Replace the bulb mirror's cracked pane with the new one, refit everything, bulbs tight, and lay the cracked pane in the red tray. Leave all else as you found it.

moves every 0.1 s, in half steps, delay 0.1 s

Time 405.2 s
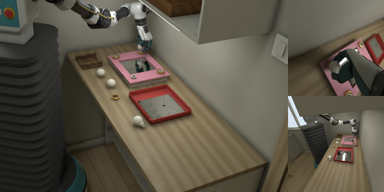C533 R510733740470593523574538444035t510523624i525572626m507573626r490543556l478542551e453670679

Rt500496500i500503500m500503500
Rt501493500i500506500m500506500r500499501l500500501
Rt503488500i499511499m500511499r500498503
Rt504491500i499508499m500509499r500497505l501498505
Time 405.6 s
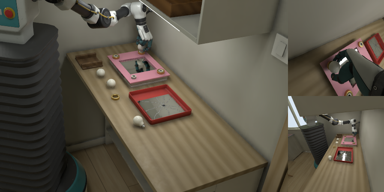C533 R510732740470593523574538444045t510517624i525577626m507579626r490543556l478542552e453670680

Ri499504499m500503499r500498506l500499503
Rt502499500l501497504
Rl501498503
R498488498r500500502
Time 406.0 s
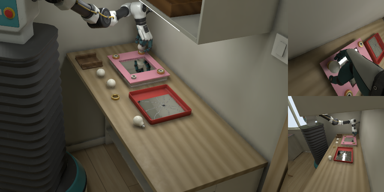C533 R510733740470593523573537443058t514510624i524583625m507584625r490540563l479539556e453670680

R503462494m499499500r500500502l500500502
R505436488r500500502
R500428482r500500502
R482440474t501499500i500501500m500501500l500501501
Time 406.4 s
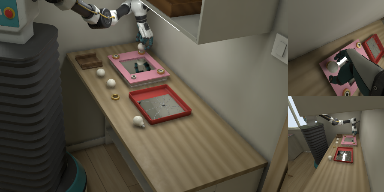C533 R511725739471593523573537443058t514510624i524583625m506583625r490540565l479538558e456671677

R453464460
R438484452
R451496463
hold
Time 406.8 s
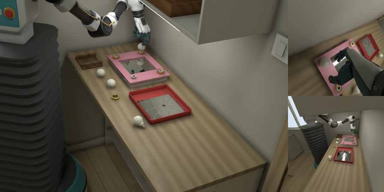C533 R503719732471593523574537443059t515510624i524584625m506584625r490540566l479539559e455680666

hold
R498498502
hold
hold
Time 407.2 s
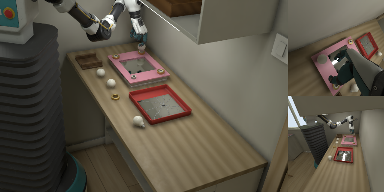C533 R502720731470593523573537443059t515510624i524584625m506584625r490540566l479539559e455680666

hold
R498498498
hold
hold
hold
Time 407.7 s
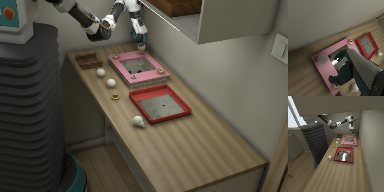C533 R502720731470593523573537443059t515510624i524584625m506584625r490540566l479539559e455680666

B499500500
B495497500
B488491501
B479485501
